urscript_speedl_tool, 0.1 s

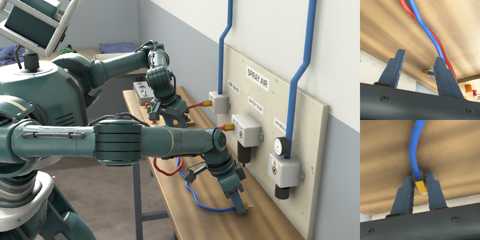R 149 628 973, 38 92 7, -18 0 98, 20. L -10 546 1289, 26 92 30, -76 0 65, 45. Base. Camera 1528, 0 37 93, 100 1 0

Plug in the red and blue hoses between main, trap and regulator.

speedl(in_tool([0.008, -0.131, -0.116, -0.02, 0.01, -0.09]), a=5) # right
rq_move(254) # right
speedl(in_tool([0.000, 0.000, 0.000, 0.00, 0.00, 0.00]), a=5) # left
rq_move(152) # left
set_base([0.000, 0.000, 0.00])
